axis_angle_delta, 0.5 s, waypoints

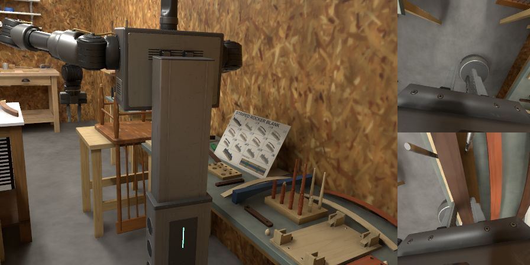R 637 -211 111, -3 0 -100, 12 -99 0, 31. L 450 310 282, 0 0 -100, 4 -100 0, 30. Base. Camera -1153 388 667, 88 -39 -27, -39 -92 5

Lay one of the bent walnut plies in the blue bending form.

right position: 0.2 0.0 -1.1; rotation: -0.18 0.98 -0.02 1.7; gripper: 2.2
left position: 0.0 0.0 0.0
base: 0.0 0.0 0.0
